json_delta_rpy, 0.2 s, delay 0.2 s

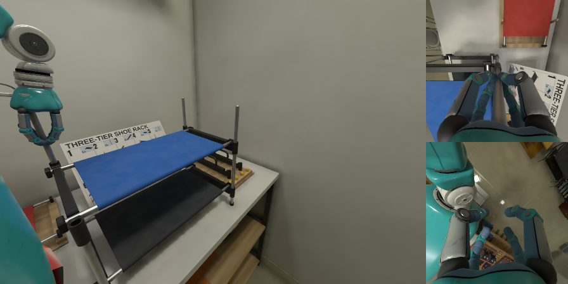R -82 -306 771, -1 -19 -98, -100 0 1, 40, tips 0 -27 123, 27 0 123, 0 27 123, -27 0 123. L 126 623 347, -18 0 -98, -70 70 13, 6, tips 0 11 122, 8 0 122, 0 -9 122, -11 0 122. Base. Head 43 23. Camera 143 63 499, 67 63 -39, 68 -73 0

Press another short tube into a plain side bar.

{"left": {"grip": 0.00, "middle": {"middle_x": 0.0, "middle_y": -1.1, "middle_z": 0.1}}}
